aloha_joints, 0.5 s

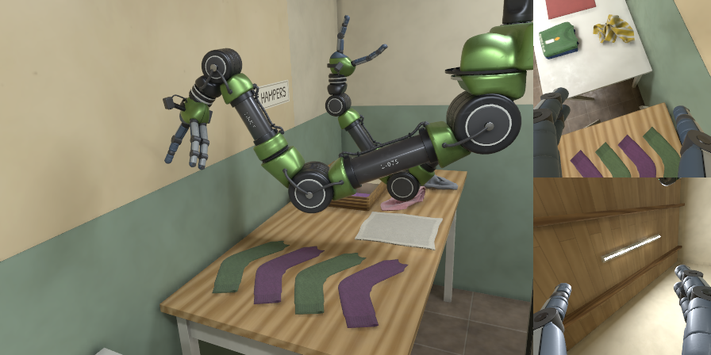R joints -3 33 114 0 33 4, 450 -208 1514, -64 -8 76, -76 -9 -64, 126, tips 0 -75 146, 12 74 147, -12 74 147. L joints 15 62 91 5 -110 134, 693 438 1266, 11 46 -88, 92 -38 -9, 126, tips 0 75 145, 12 -74 147, -12 -74 147. Torso joints 582. Base. Camera 38 1169 1500, 49 -82 -29, -87 -48 -8
[0.265, 1.086, 1.587, 0.079, -1.923, 2.345, 1.00, 0.000, 0.075, 0.145, 0.012, -0.074, 0.147, -0.012, -0.074, 0.147, -0.050, 0.582, 1.985, -0.001, 0.579, 0.070, 1.00, 0.000, -0.075, 0.146, 0.012, 0.074, 0.147, -0.012, 0.074, 0.147, 0.582, 0.000, 0.000, 0.000]

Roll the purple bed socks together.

[0.245, 1.041, 1.596, 0.145, -1.923, 2.348, 1.00, 0.000, 0.075, 0.145, 0.012, -0.074, 0.147, -0.012, -0.074, 0.147, -0.048, 0.447, 2.039, -0.007, 0.224, 0.125, 1.00, 0.000, -0.075, 0.146, 0.012, 0.074, 0.147, -0.012, 0.074, 0.147, 0.582, 0.000, 0.000, 0.000]
